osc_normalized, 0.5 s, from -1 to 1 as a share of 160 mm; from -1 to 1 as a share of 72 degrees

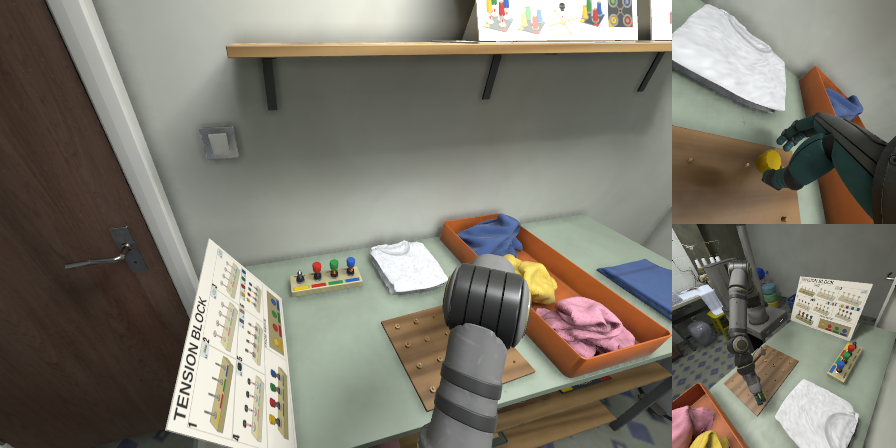R 459 -362 845, 0 0 -100, 85 -53 0, 37, tips 12 15 105, 20 64 105, 5 64 105. Base. Camera 25 134 1483, 80 -22 -56, -27 -96 0

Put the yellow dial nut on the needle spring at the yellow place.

[0.002, 0.000, -0.047, 0.000, 0.000, 0.000, 0.09, 0.000, 0.000, 0.000, 0.000, 0.000, 0.000, 0.000, 0.000, 0.000, 0.000, 0.000, 0.000]
